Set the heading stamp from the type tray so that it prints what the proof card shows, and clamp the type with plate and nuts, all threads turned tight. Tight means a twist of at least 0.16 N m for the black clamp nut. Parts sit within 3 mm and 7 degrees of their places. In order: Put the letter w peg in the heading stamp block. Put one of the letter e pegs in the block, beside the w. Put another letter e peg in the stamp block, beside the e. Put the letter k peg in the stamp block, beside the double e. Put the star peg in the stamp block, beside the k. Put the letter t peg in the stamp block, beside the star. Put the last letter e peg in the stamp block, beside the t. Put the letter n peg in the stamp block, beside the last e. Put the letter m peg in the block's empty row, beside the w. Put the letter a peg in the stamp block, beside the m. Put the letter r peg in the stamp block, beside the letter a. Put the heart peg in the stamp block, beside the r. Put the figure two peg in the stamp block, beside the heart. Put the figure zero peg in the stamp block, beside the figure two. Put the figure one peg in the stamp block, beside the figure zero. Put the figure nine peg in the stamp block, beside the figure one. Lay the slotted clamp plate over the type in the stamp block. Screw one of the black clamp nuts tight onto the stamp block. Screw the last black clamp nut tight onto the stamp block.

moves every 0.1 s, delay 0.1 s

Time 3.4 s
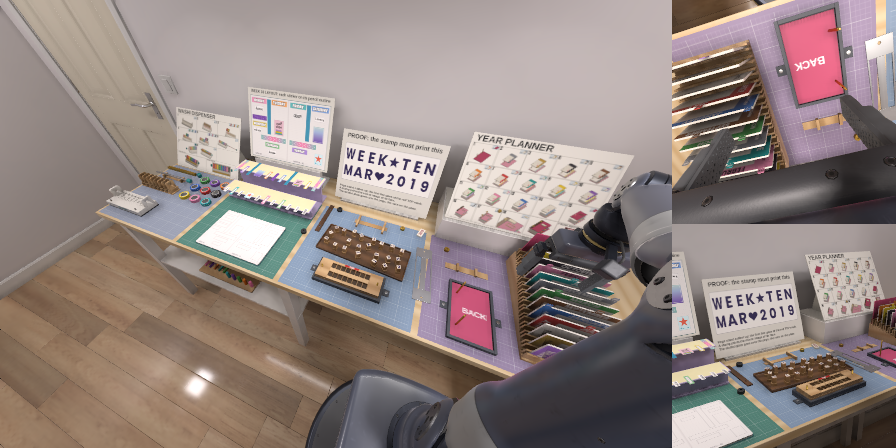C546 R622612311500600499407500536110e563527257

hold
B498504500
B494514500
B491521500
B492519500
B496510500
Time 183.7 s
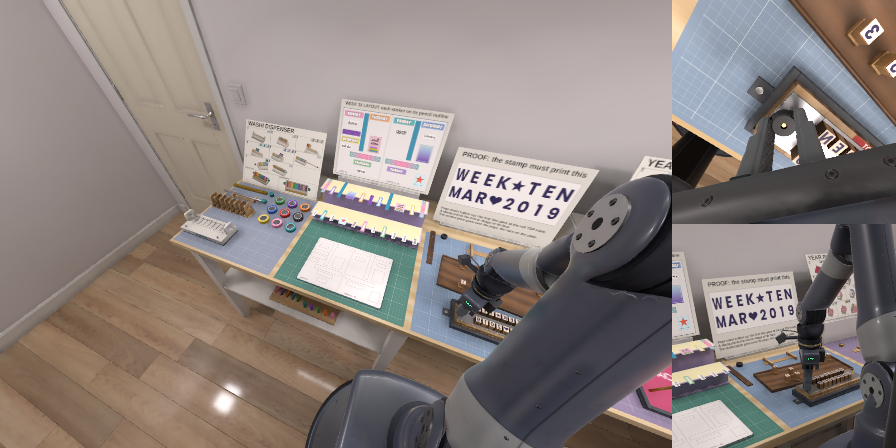C546 R593664317500600500585500552023e566535277

R500500500500520500500
R500500500500507500500
hold
hold
R500500499500509500500
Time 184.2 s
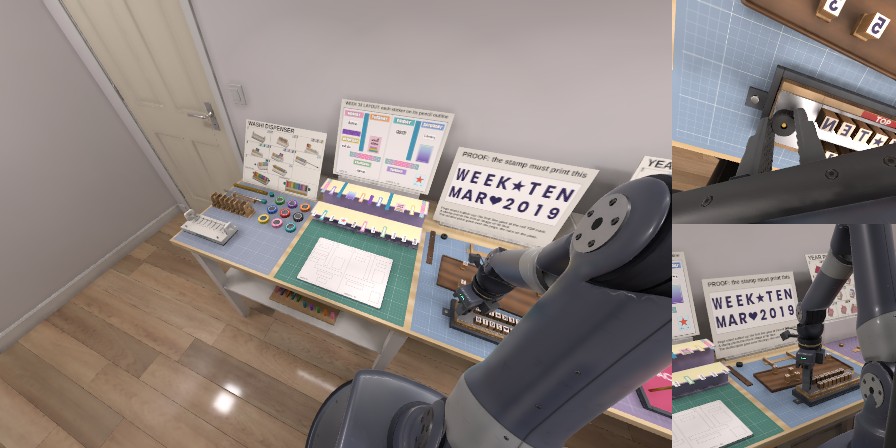C546 R593664317500600500597500525023e566535277

R500500499500516500500
R500500499500512500500
hold
hold
R500500500500500500510
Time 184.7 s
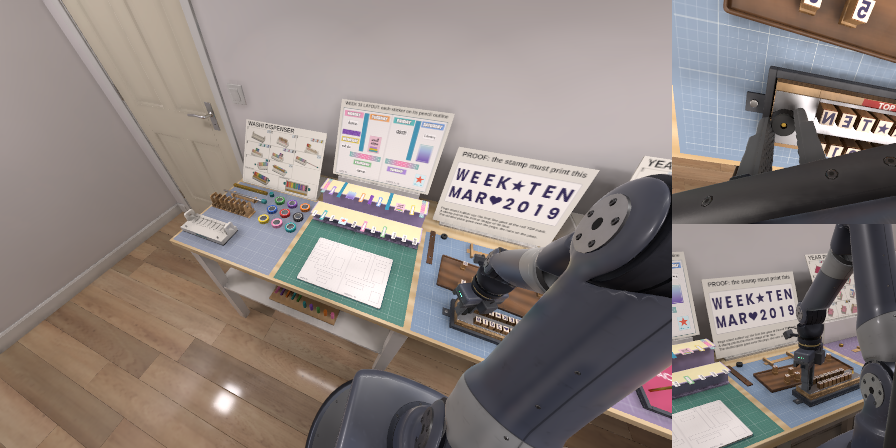C546 R593664317500600500600500510023e566535277

R500500500500500500509
hold
hold
R500498499
R500493499
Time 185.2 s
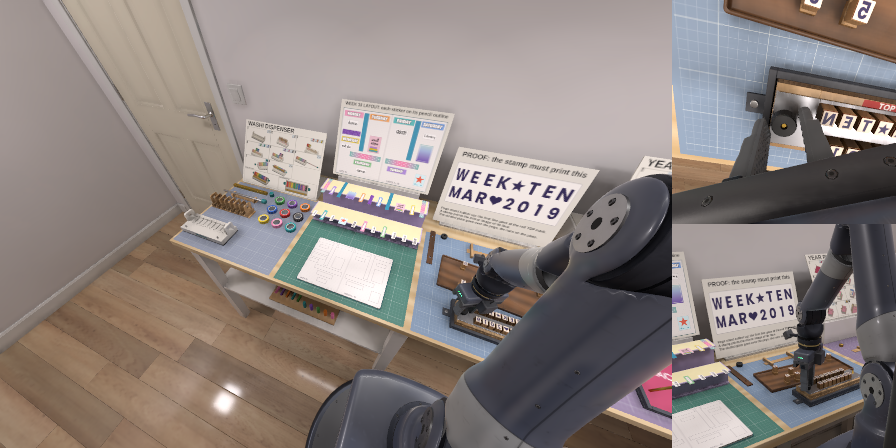C546 R593664317500600499600500510032e566535277

R500485500
R501472504501496500500
R502461510500490500500
R504460520500481500500
R506468531500471500504
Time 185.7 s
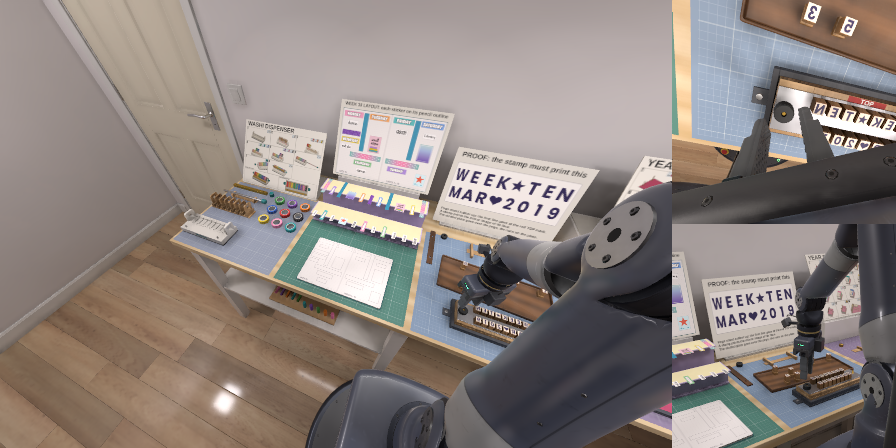C546 R593652319500600500599500517032e561532270

R509480543500460500500
R510492549500454500500
R511498553500451500500
R511499554500450500500
R511500554500449500500
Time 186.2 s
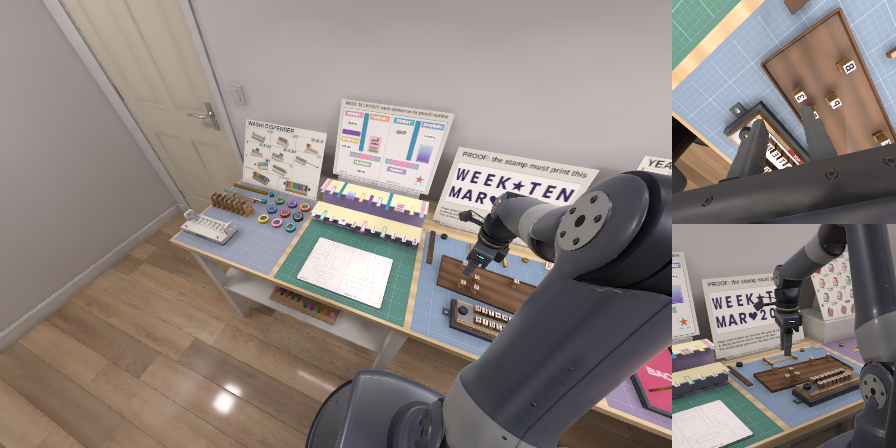C546 R598643343500600500561500579036e564536281

R510500553501449500500
R510500553501450500500
R510499553501450499500
R511499552501450499500
R511499552501450500500
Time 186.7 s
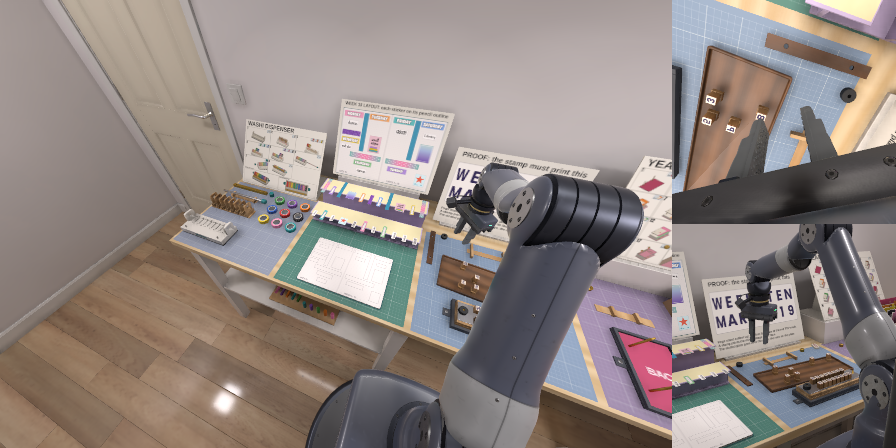C546 R604643372500600499470501596036e571551301

R510499547500455500500
R508499539501462500500
R505499527501473500500
R503499515501485500500
R502499507501493499500
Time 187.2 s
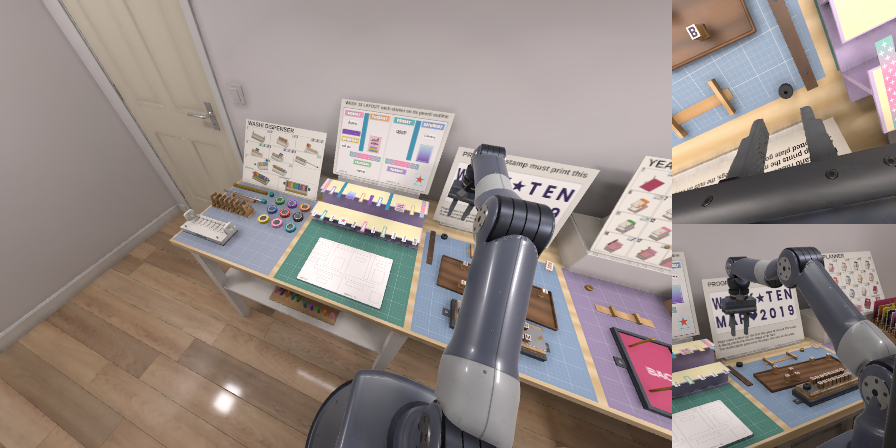C546 R608643395500600499413500549036e575574318

hold
R500499500
hold
hold
R500506498
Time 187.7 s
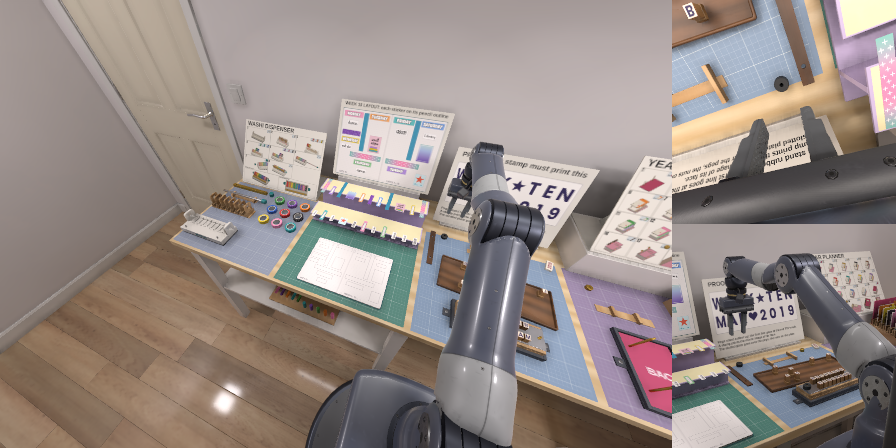C546 R609643397501600500410501543036e576576319

R500515497
R500530496
R500542496
R500550496
R500548497
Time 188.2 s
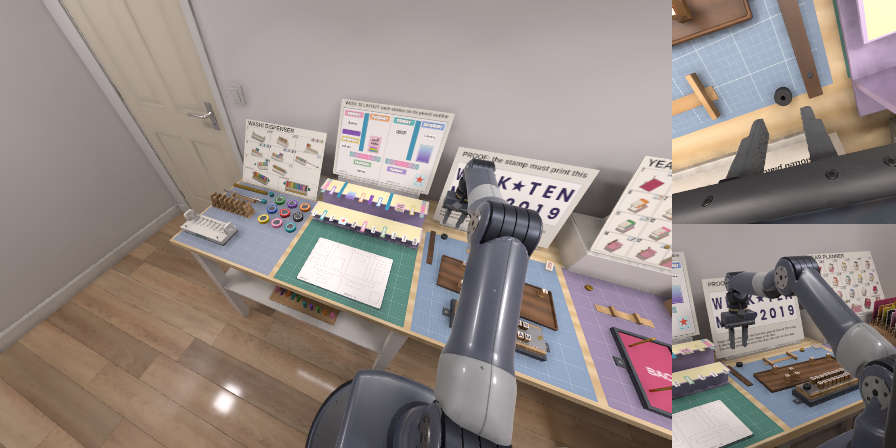C546 R609658396501600500410501543036e576578320

R500536498
R500522499500500500464
R500510499
hold
hold
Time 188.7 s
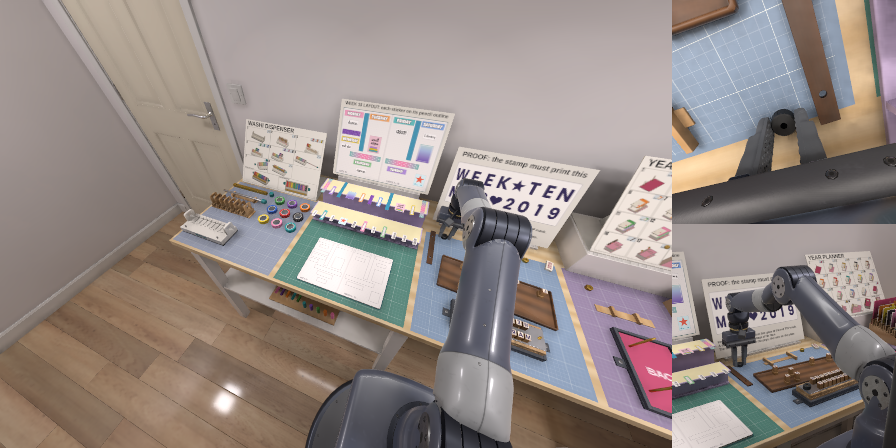C546 R609673395500600500410501543024e577584322

R500498500
R500492500
R499485499
R500472498500499500500
R501465495500498500500
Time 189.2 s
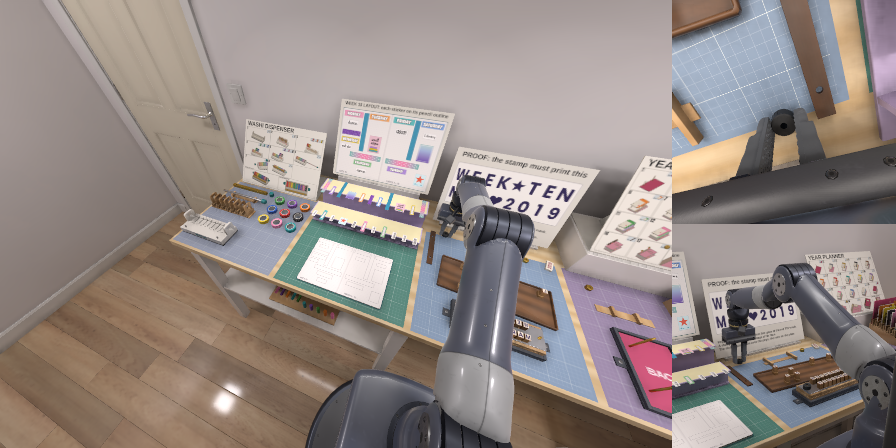C546 R609668395500600500410501543023e577583322

R503469486500494501500
R506479476500489501500
R511489463500483500500
R514496451500477499500
R516499443500473500500
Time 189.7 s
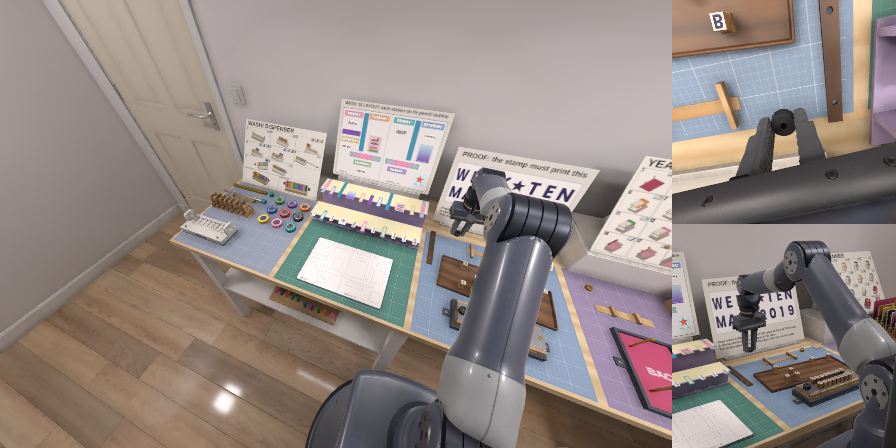C546 R612657383500600500403500522023e577568314

R517499442500472500500
R517499441500472500500
R516499440499471499500
R516499441499471499500
R517499440499471500500
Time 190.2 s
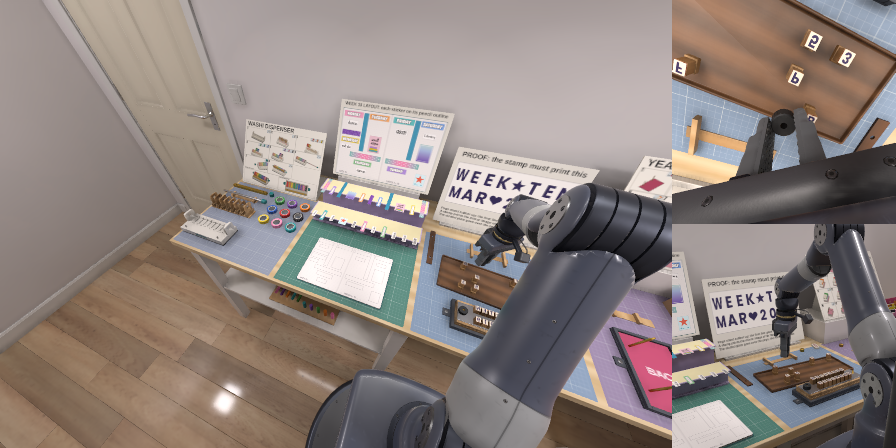C546 R621656351500600500405500469023e580551296

R517499440500472500500
R517500440500471499500
R517500440499471499500
R516500443499472500500
R514500447499474500500
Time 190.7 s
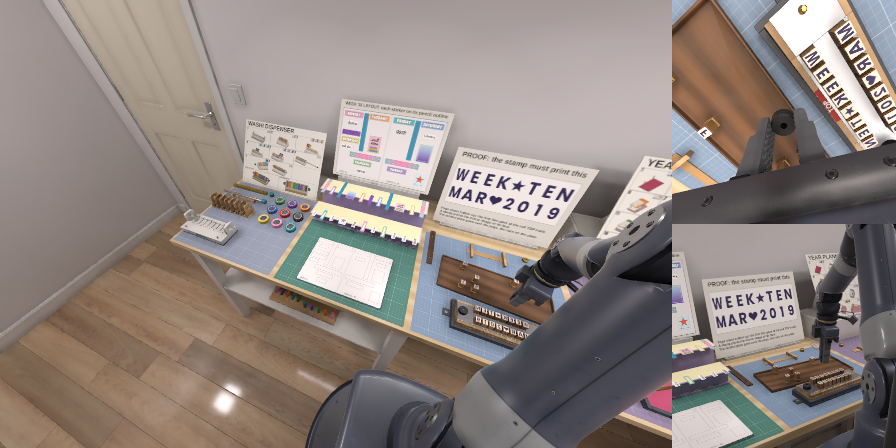C546 R630657318500600500435500424023e582542278

R512500457499479499500
R509501469499485499500
R506502481500490500500
R502502492
hold
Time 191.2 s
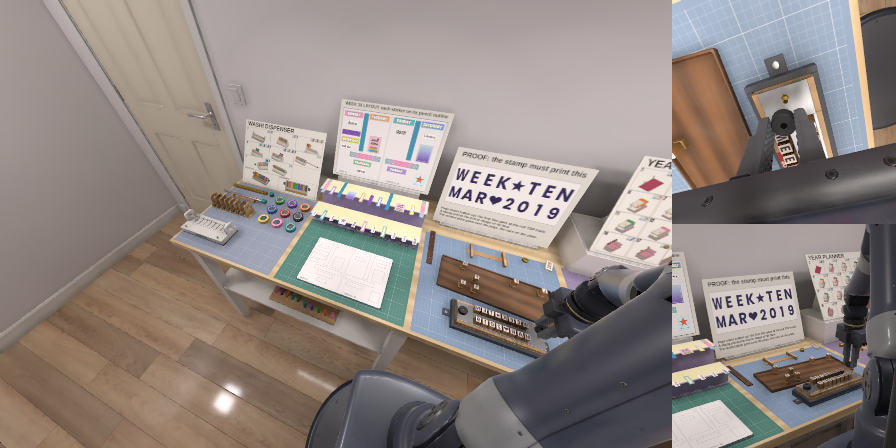C546 R635657301500600500461500408023e584539269

hold
hold
R501500499
R502502498
R503503497
R503504497
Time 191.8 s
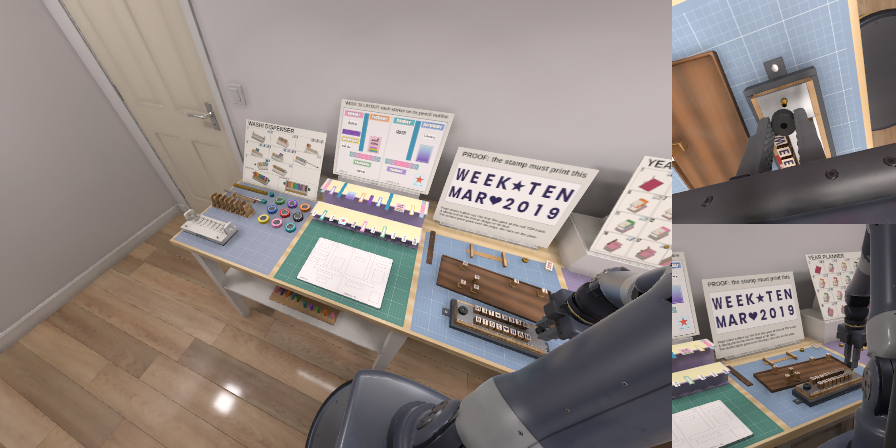C546 R635658300500600500461500408023e584539269

R503503497
R502502497
R502502497
R501504498
R501504499
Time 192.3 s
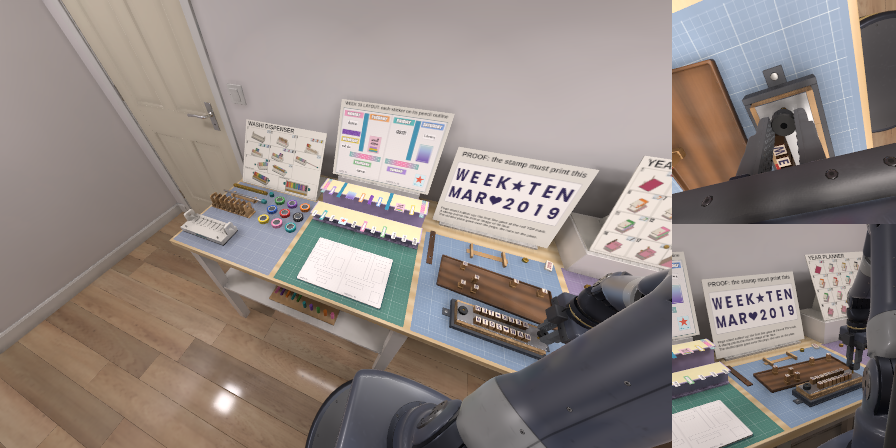C546 R637660299500600500461500408023e586540269

R500504500
R500504500
R500505499
R500504499
hold
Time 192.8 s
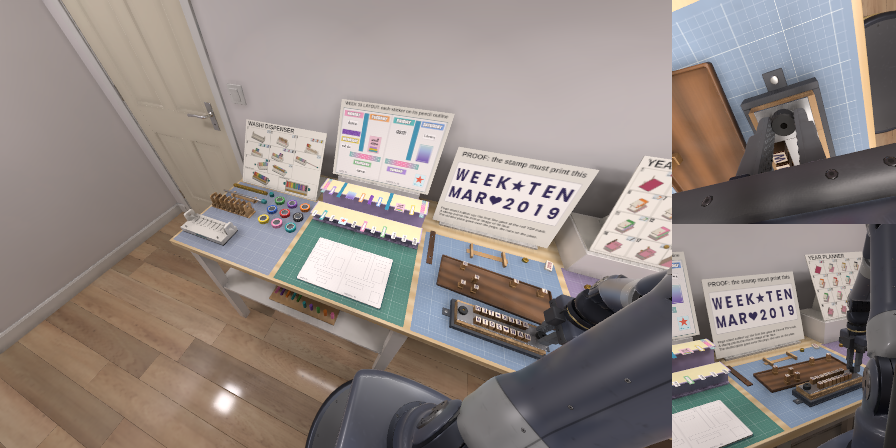C546 R637662298500600500461500408023e588541270

hold
R500500499500521500500
R500500499500543500500
R500500499500550500500
R500500499500551500500
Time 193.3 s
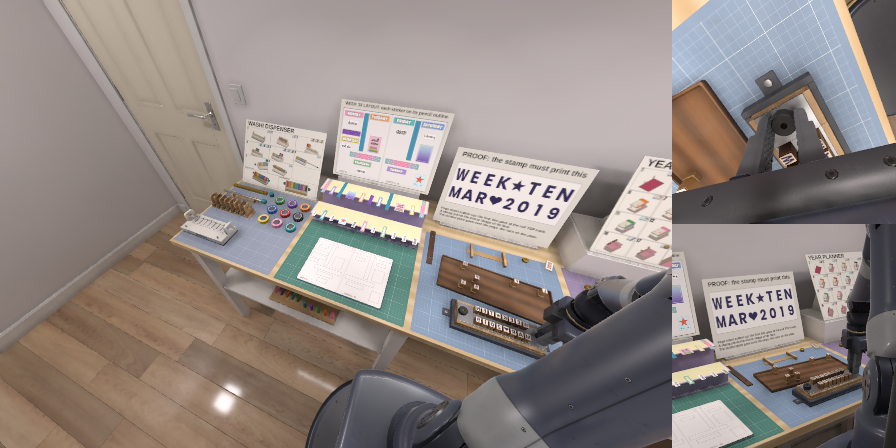C546 R637663298500600500434500425023e588541270

R500500499500553500500
R500500499500552501500
R500500499500552501500
R500500499500551500500
R500500499500552500500
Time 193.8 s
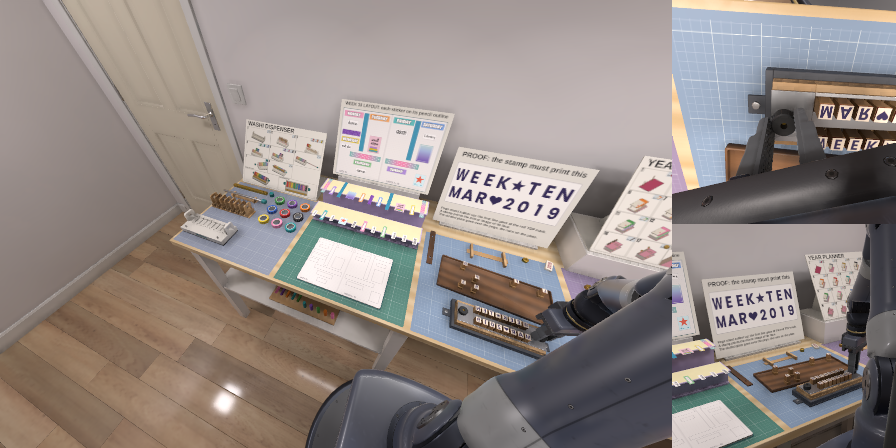C546 R637663299500600500401500512023e588541270

R500500499500552501500
R500500499500552501500
R500500499500551500500
R500500499500551500500
R500500499500552500500
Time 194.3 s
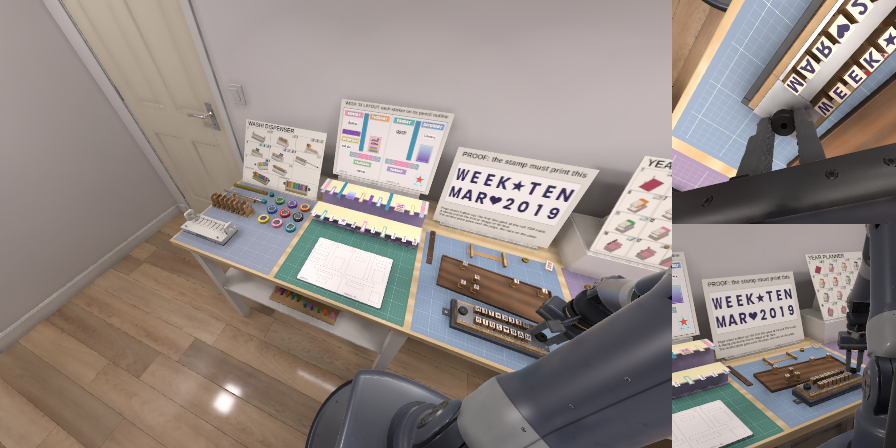C546 R637663298500600500454500589023e588541270

R500500499500552500500
R500500499500551500500
R500500500500551500500
R500500500500552500500
R500500500500551500500
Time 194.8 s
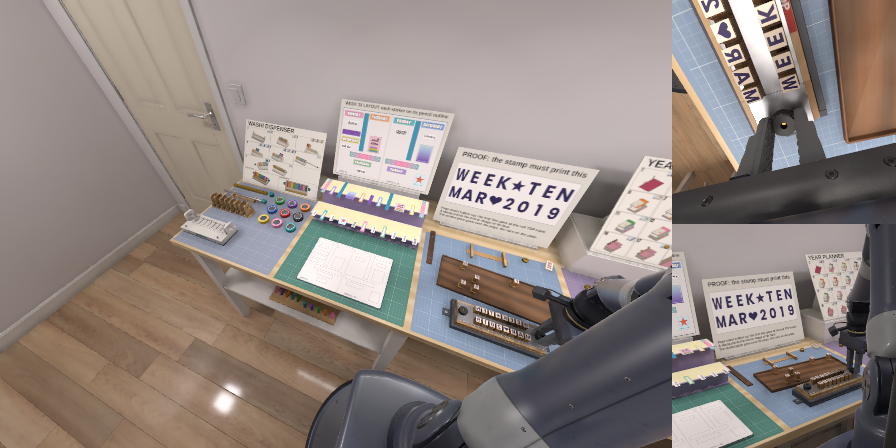C546 R637663298500600499549500587023e588541270

R500500500501551500500
R500500500501551500500
R500500500500551500500
R500500500500552500500
R500500500500552500500
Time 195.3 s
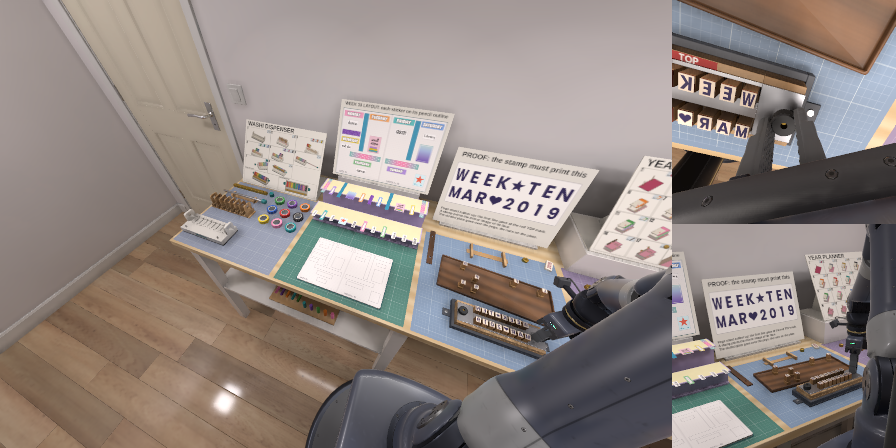C546 R637663299500600500600500509023e588541270

R500500499500552500500
R500500499500548500510
R500500499500530500508
hold
hold
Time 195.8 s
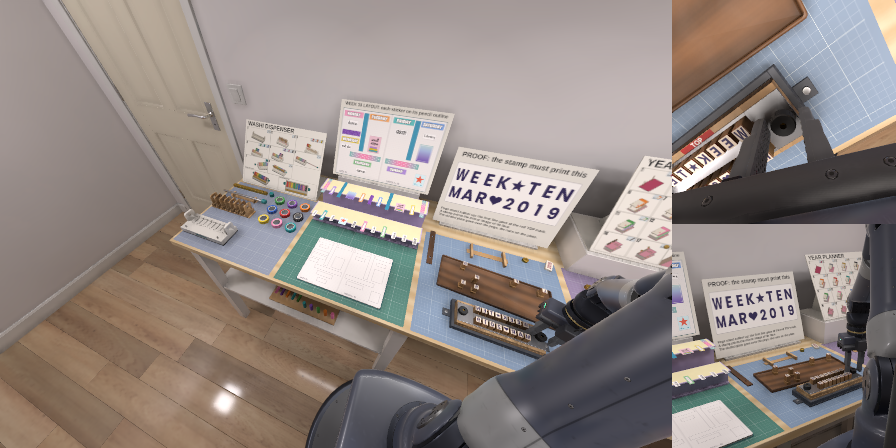C546 R637663298500600500573500432033e588542270

R499500500500496500500
R499500500500477500500
R500499500500457500500
R500499500500448500500
R500500500500447500500
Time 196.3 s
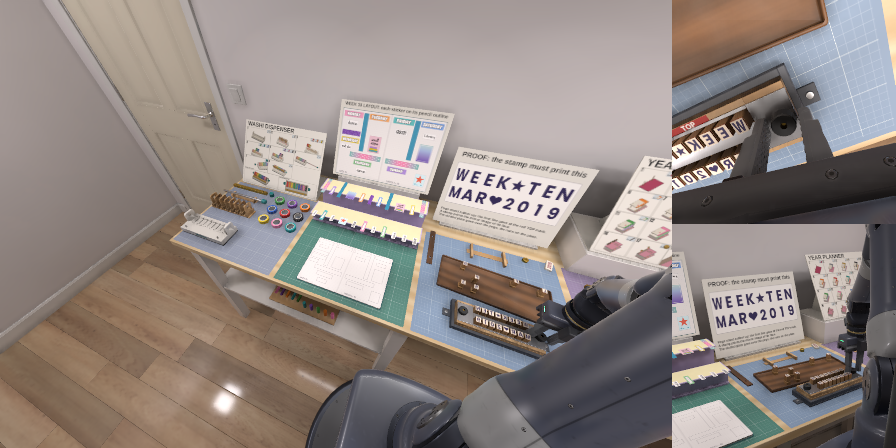C546 R637663298500600500591500459031e588542270

R500500499500447500500
R500499499500447500500
R499499500500447500500
R499500500500446500500
R500500500500447500500
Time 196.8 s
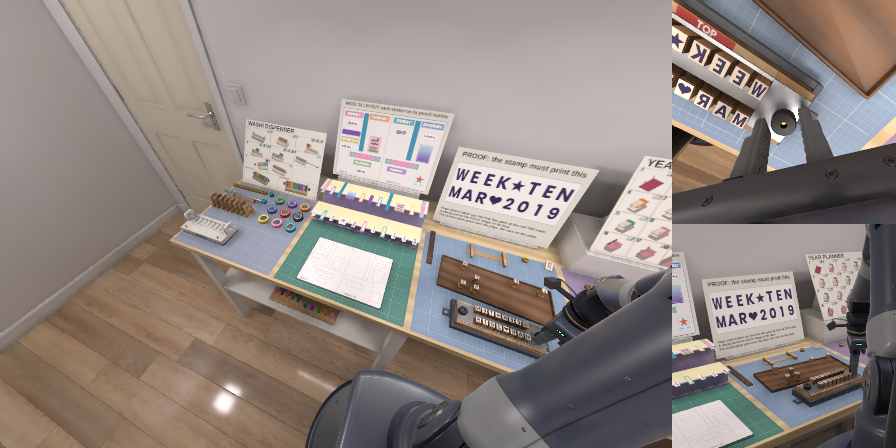C546 R637663298500600499582500557031e588542270

R500500499500447500500
R500499499500447500500
R500499500500447500500
R500499500500445500500
R499500500500445500500
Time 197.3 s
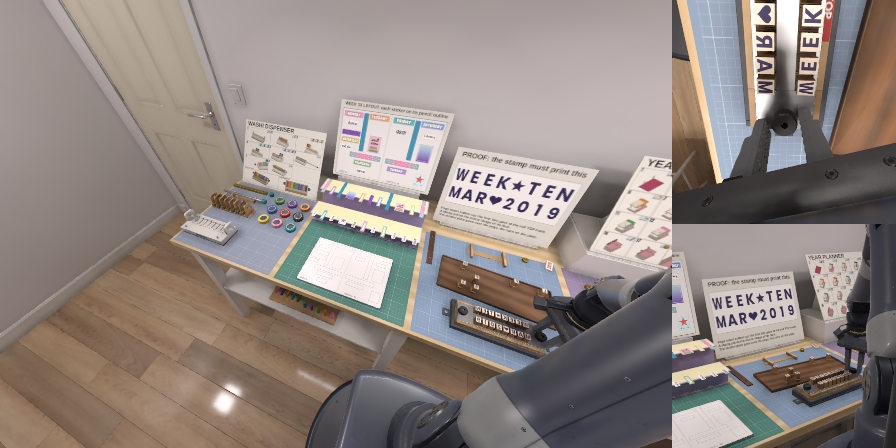C546 R637663298500600500496500600031e588542270

R499500499500447500500
R500500500500447500500
R500499500500447500500
R500499500500447500500
R500500499500447500500
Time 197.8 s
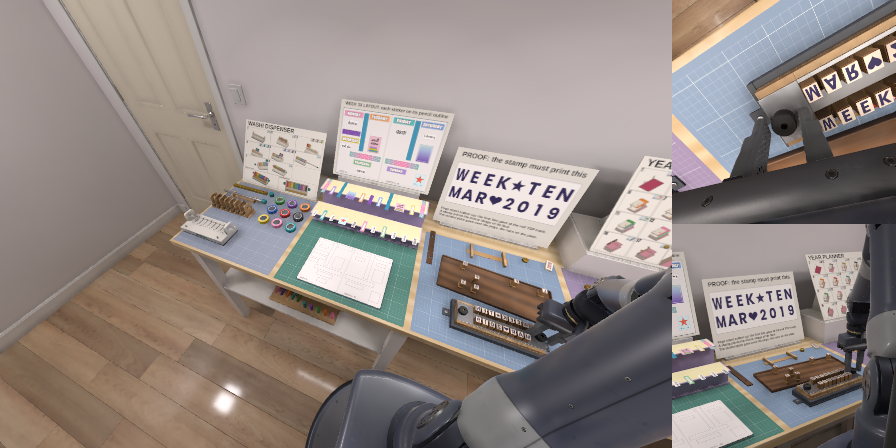C546 R637663299500600500412500548031e588542270

R499500499500447500500
R499500499500446500500
R500499500500446500500
R500499500500446499500
R499500500500447499500
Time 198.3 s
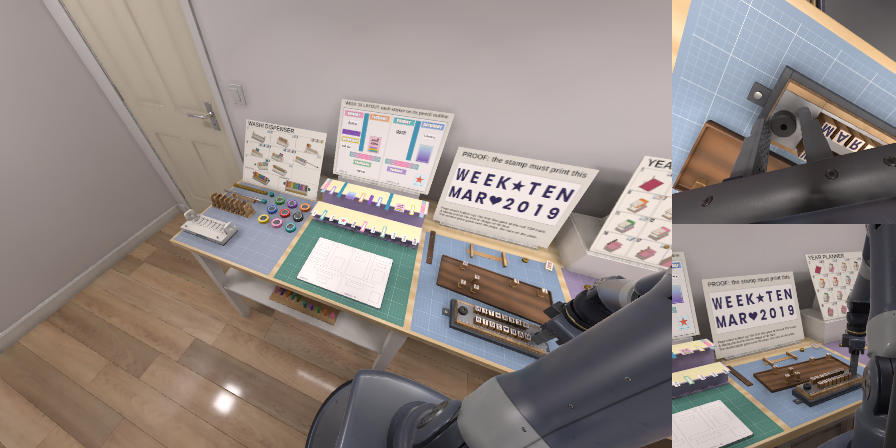C546 R637663298499600500413499450031e588542270

R499500500500446500500
R500500500500446500500
R500499499500447500500
R500499499500451500500
R500499500500468500500
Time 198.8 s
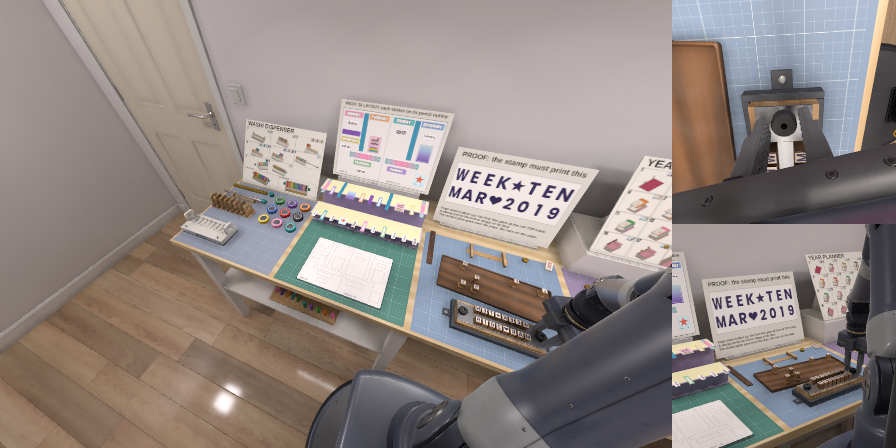C546 R637663298500600499496499400031e588542270

R500500500
hold
R500500499501500500469
hold
hold
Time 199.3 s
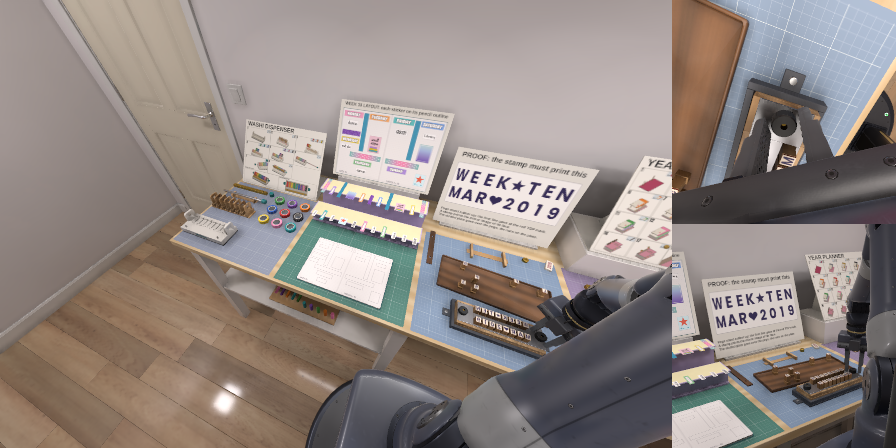C546 R637663298500600500525500403030e588542270

hold
hold
hold
R500499500500523500500
R500499500500546500500
R500499500500553500500
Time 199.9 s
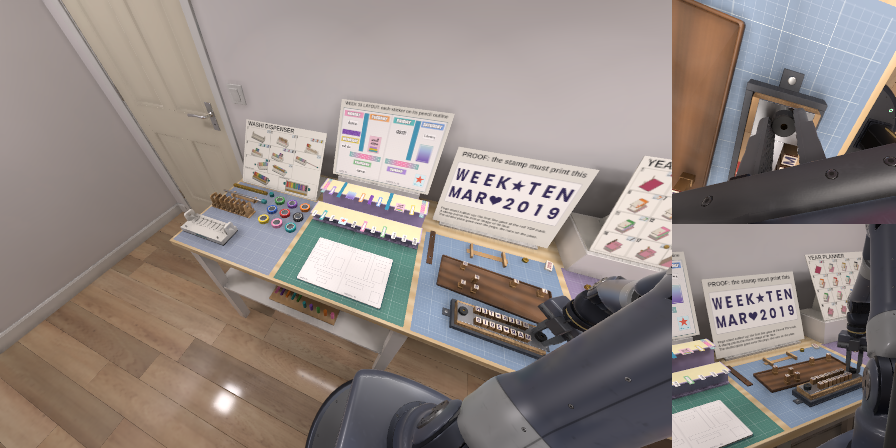C546 R637663298500600500511500401023e588542270

R499499499500554500500
R499499499500553500500
R500499500500554501500
R500499500500554501500
R500499500500554500500
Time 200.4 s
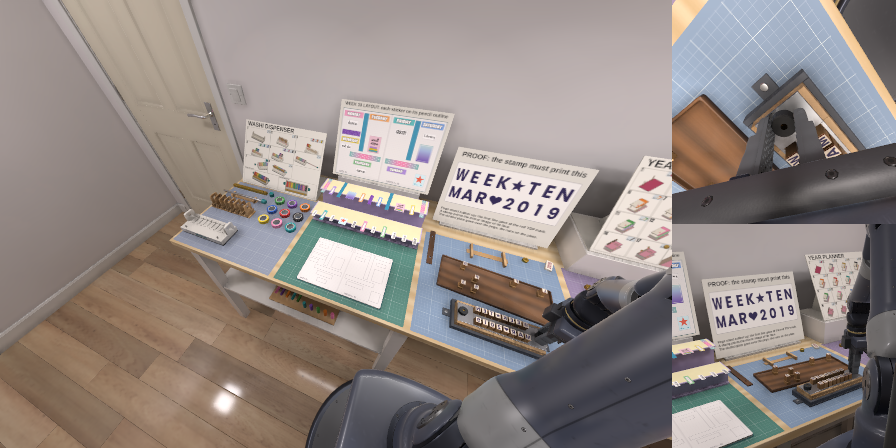C546 R637663298500600500422500438023e588542270

R500499499500553500500
R500499499500554501500
R500499500500554501500
R500499500500553500500
R500499500500553500500
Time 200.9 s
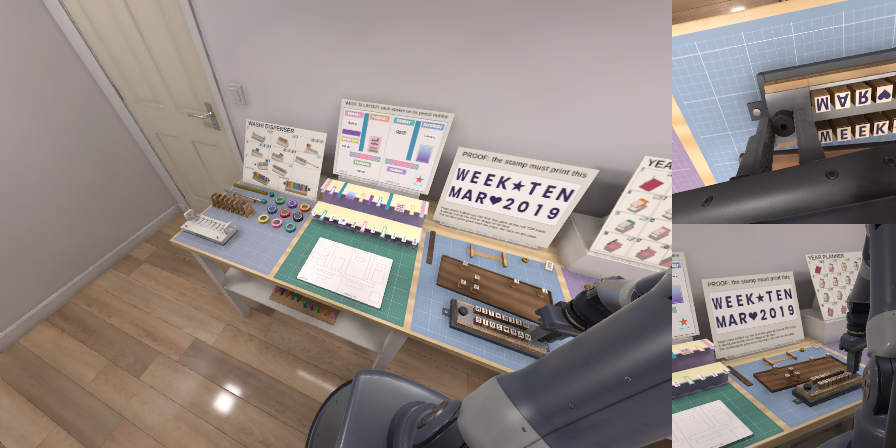C546 R637663298500600500407500536023e588542270

R500499499500554500500
R500499499500554500500
R500499499500553500500
R500499499500553500500
R500499499500553500500
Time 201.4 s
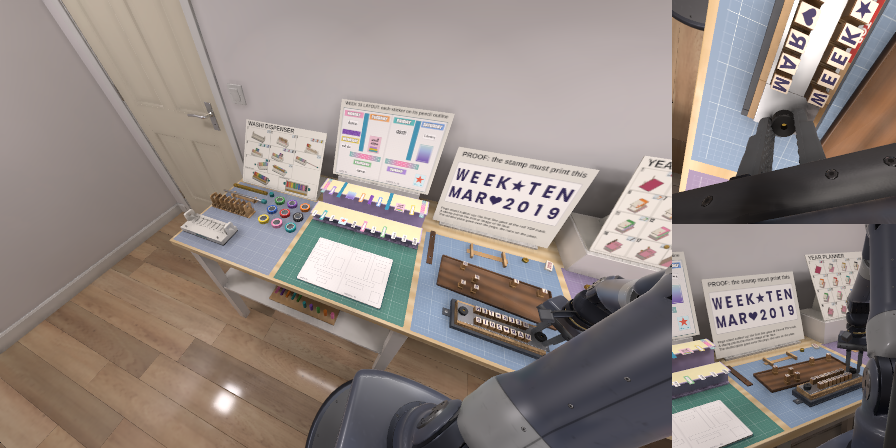C546 R637663298500600500482500598023e588542270

R500499499500554500500
R500499499500554500500
R500499499500554500500
R500499499501554500500
R500499499501554500500
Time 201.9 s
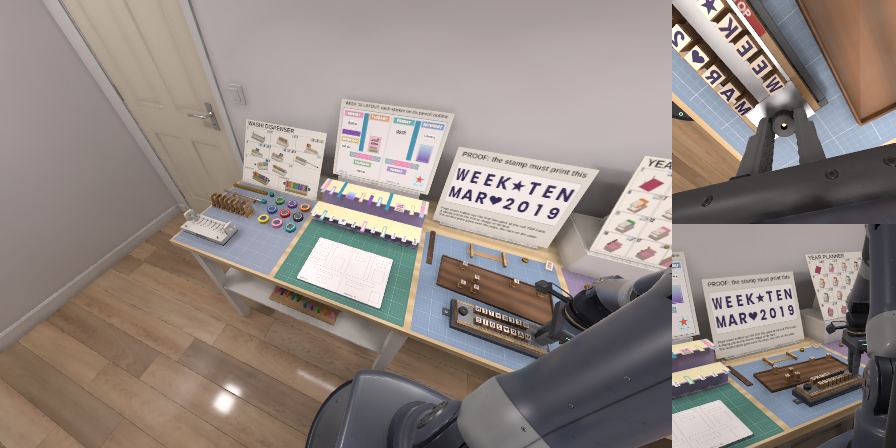C546 R637663299500600499574500568023e588542270

R500499499500554500500
R500499499500554500500
R500499499500553500500
R500499499500554500500
R500499499500550500510
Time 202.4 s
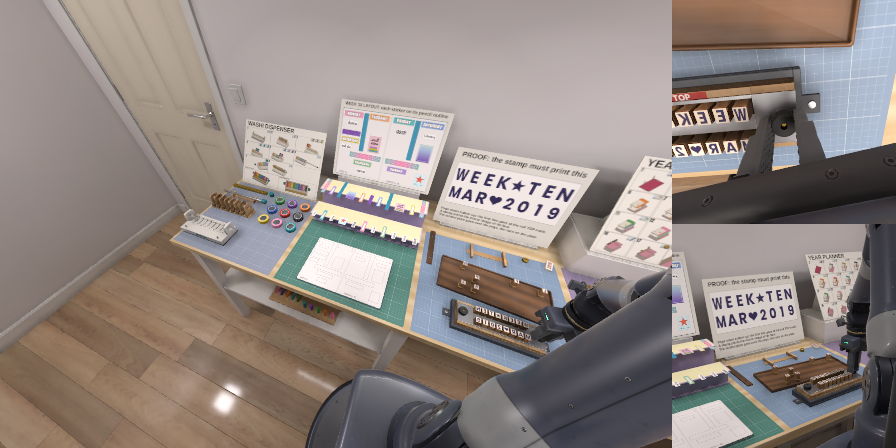C546 R637663299500600500596500472023e588542270

R500499499500531500508
hold
R499500500
R499500500500496500500
R499500500500477500500
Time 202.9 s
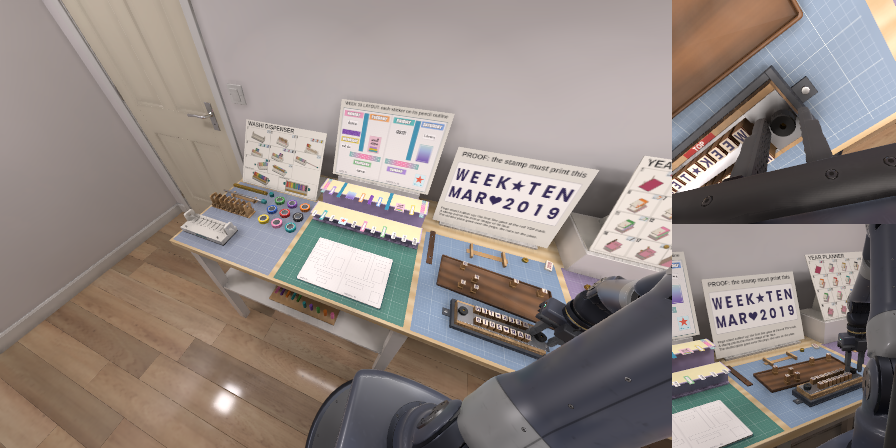C546 R637663298500600500572500431031e588542270

R500500500500457500500
R500500500500448500500
R500499499500446500500
R499499499500447500500
R499500500500446500500
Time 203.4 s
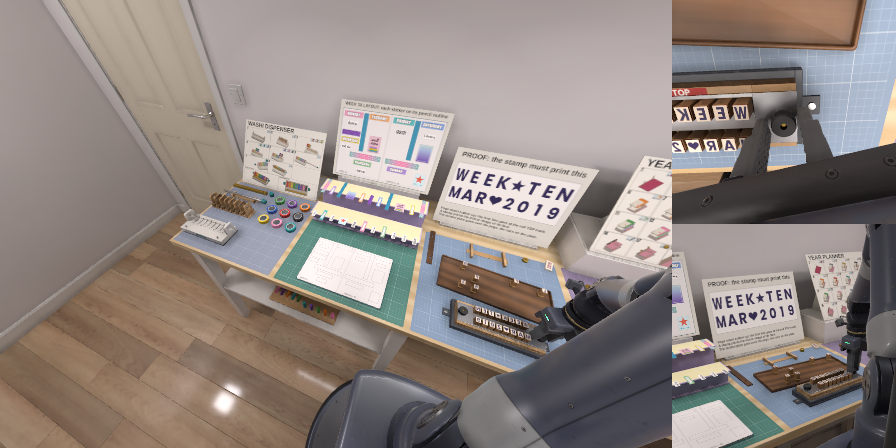C546 R637663298500600500600500497031e588542270

R500500500500447500500
R500499500500445500500
R500499499500446500500
R500500499500446500500
R500500499500446500500
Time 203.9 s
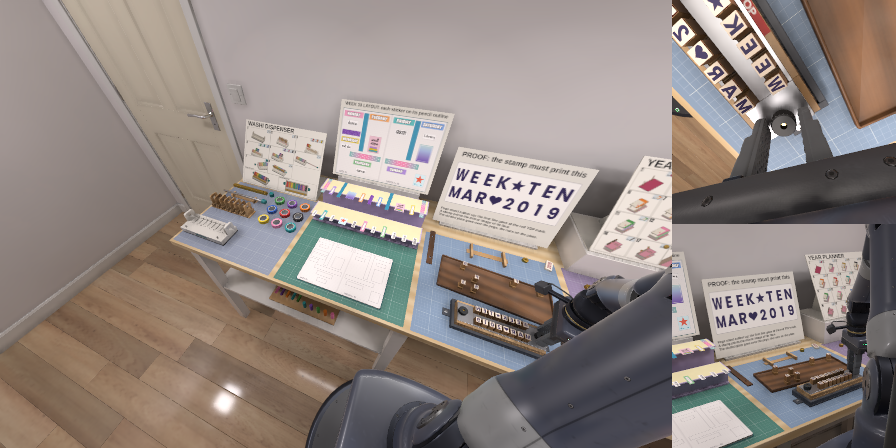C546 R637663299500600500555501584031e588542270

R499500500500446500500
R499499500500446500500
R500499500500447500500
R500499500501446500500
R500500499500446500500
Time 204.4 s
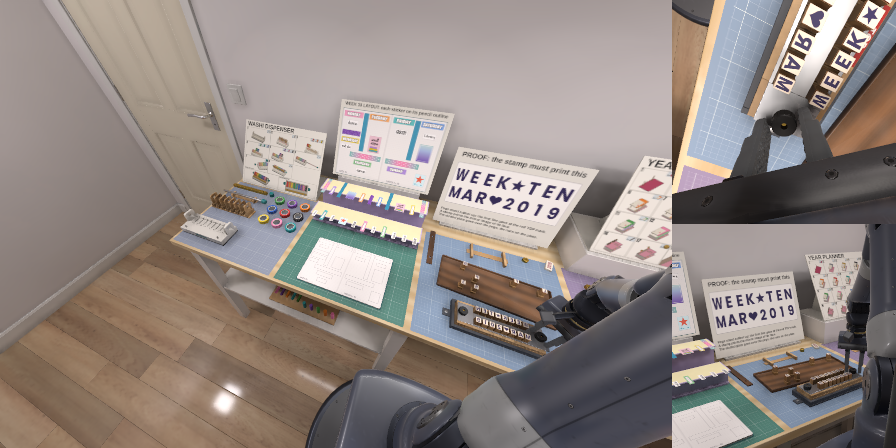C546 R637663299500600499457500590031e588542270

R500500499500446500500
R499500500500446500500
R499500500500446500500
R500499500500447499500
R500499500500446499500
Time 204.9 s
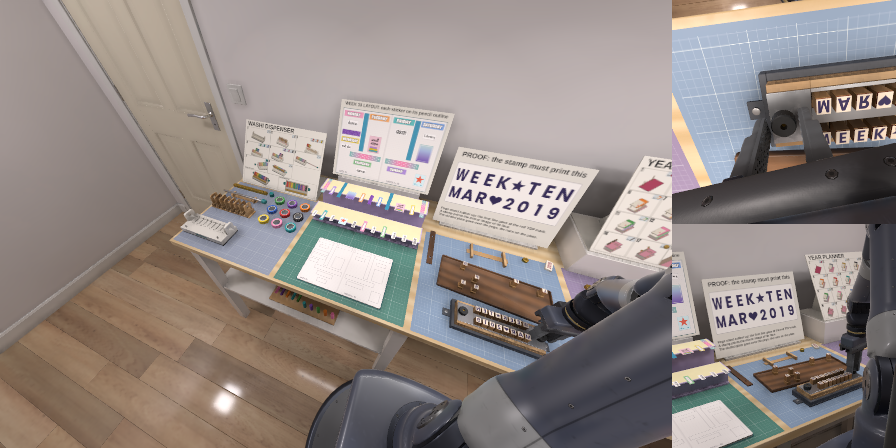C546 R637663299499600500401499510031e588542270

R499500499500446500500
R500500499500446500500
R500499500500446500500
R500499500500446500500
R500500500500446500500
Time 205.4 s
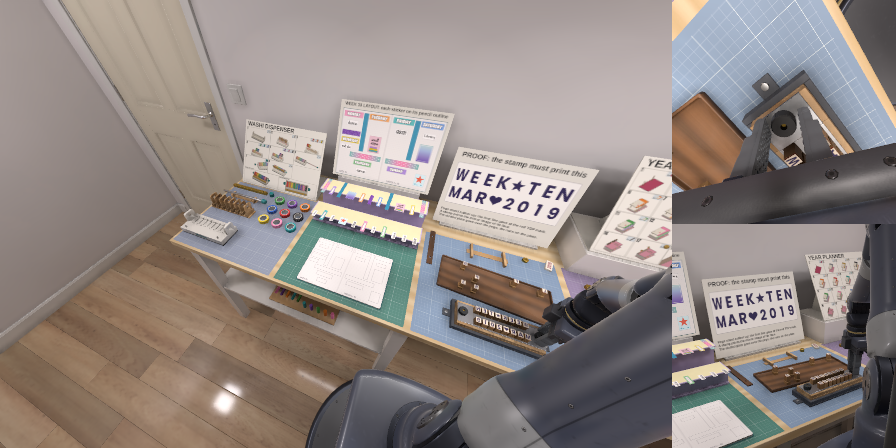C546 R637663298500600500439499421031e588542270

R500500499500445500500
R499499499500449500500
R499499499501469500500
hold
R500500500500499500500
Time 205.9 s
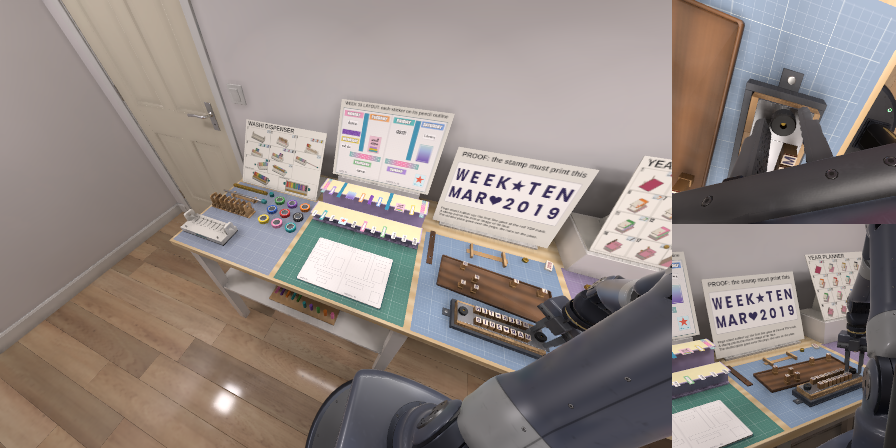C546 R637663298499600500523500403031e588542270

R500500500500500500469
hold
hold
hold
hold
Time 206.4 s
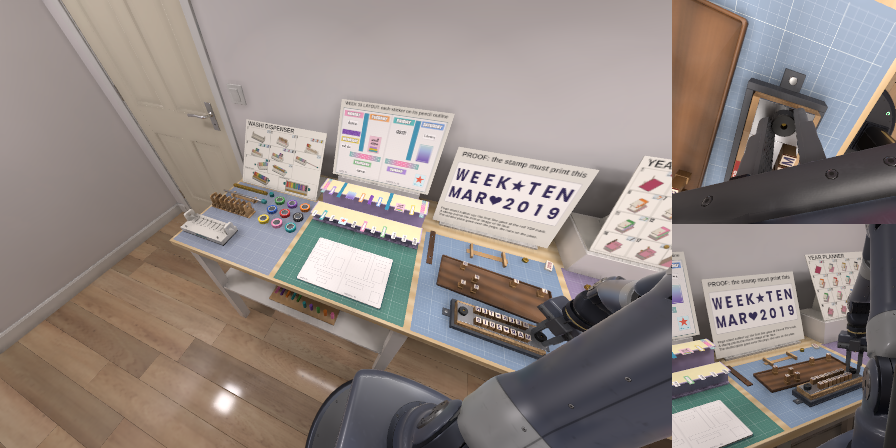C546 R637663298499600500524500403023e588542270

hold
R500499500500523500500
R500499500500545500500
R500499500500552500500
R500499499500553500500
R500499499500554500500
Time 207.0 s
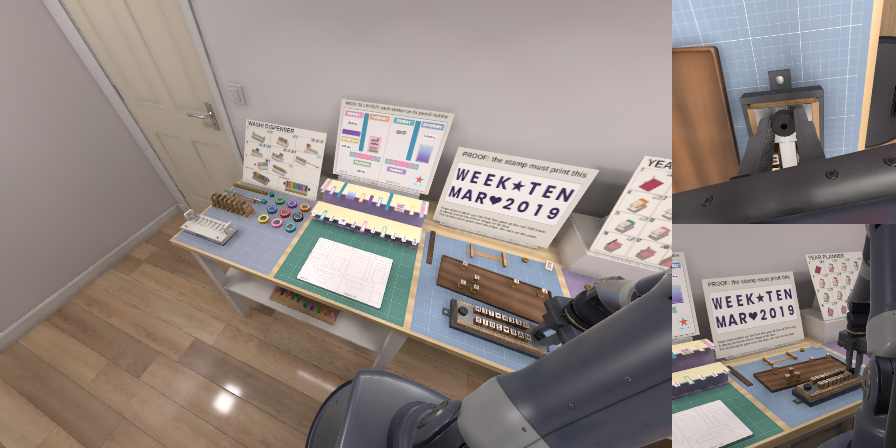C546 R637663299500600500470500404023e588542270

R500499499500554500500
R500499499500553500500
R500499500500553501500
R500499500500554501500
R500499499500553501500
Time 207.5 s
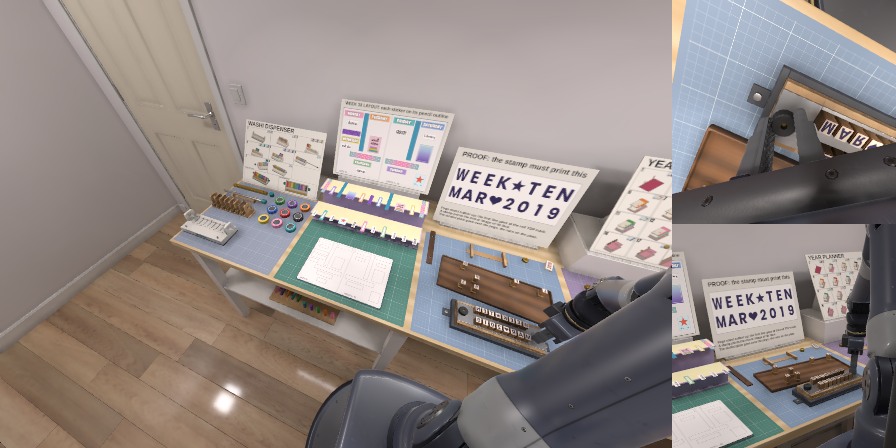C546 R637663298500600500403500476023e588542270

R500499499500553501500
R500499499500554501500
R500499499500554500500
R500499500500554500500
R500499500500554500500
